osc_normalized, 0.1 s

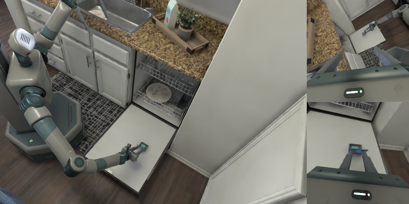R 705 -418 242, 66 42 -63, 60 -79 10, 40. L 485 57 1077, 38 -36 -85, -86 -47 -18, 128. Camera 437 -1049 1760, 26 56 -79, 96 -25 14

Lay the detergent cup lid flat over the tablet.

[0.046, 0.046, 0.000, 0.000, 0.000, 0.000, 0.38, 0.000, 0.000, 0.000, 0.000, 0.000, 0.000, -1.00]
